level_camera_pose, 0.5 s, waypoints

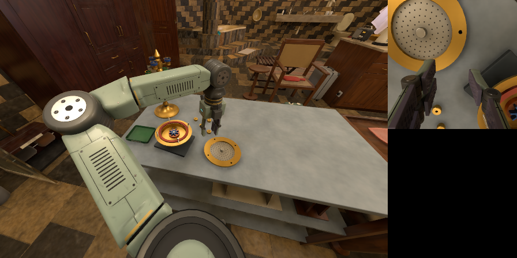R 67 397 402, -1 100 0, -93 -1 -37, 42. Base. Head -3 44. Camera 525, 0 69 72, 100 0 0
R517599351499600500407499463042 B500500500 E500500

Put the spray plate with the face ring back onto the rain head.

R534615346500600500408500462042
